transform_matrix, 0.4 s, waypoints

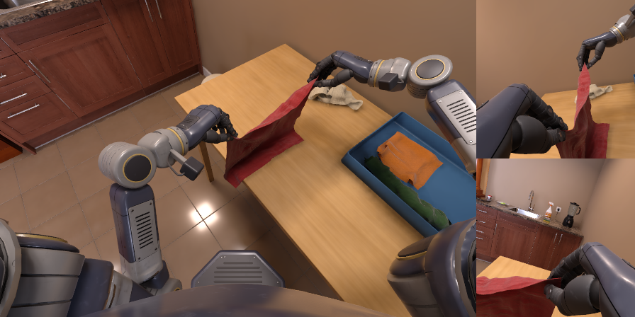R 574 -214 1120, 17 57 -80, 77 43 47, 0, tips 20 46 122, 21 58 126, 4 51 124, -13 49 121, -27 51 109. L 398 17 1118, 26 -53 -81, -82 31 -47, 0, tips 14 -43 125, 23 -49 125, 4 -50 127, -12 -47 121, -28 -49 109. Base. Head 0 60. Camera 99 -1 1521, 50 0 -87, 0 -100 0
right matrix: -0.615 0.770 0.172 0.574 0.700 0.433 0.568 -0.214 0.363 0.470 -0.805 1.120; gripper: 0.000; thumb: 0.020 0.046 0.122; index: 0.021 0.058 0.126; middle: 0.004 0.051 0.124; ring: -0.013 0.049 0.121; little: -0.027 0.051 0.109
left matrix: -0.504 -0.825 0.256 0.398 -0.785 0.315 -0.534 0.017 0.360 -0.470 -0.806 1.118; gripper: 0.000; thumb: 0.014 -0.043 0.125; index: 0.023 -0.049 0.125; middle: 0.004 -0.050 0.127; ring: -0.012 -0.047 0.121; little: -0.028 -0.049 0.109
base: 0.000 0.000 0.000
head: 0.000 1.045

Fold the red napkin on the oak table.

right matrix: -0.626 0.767 0.143 0.588 0.674 0.440 0.593 -0.208 0.392 0.468 -0.792 1.149; thumb: 0.018 0.066 0.112; index: 0.020 0.040 0.119; middle: 0.004 0.047 0.122
left matrix: -0.505 -0.834 0.222 0.414 -0.769 0.317 -0.555 0.025 0.393 -0.451 -0.801 1.158; thumb: 0.018 -0.073 0.111; index: 0.019 -0.032 0.118; middle: 0.005 -0.041 0.121
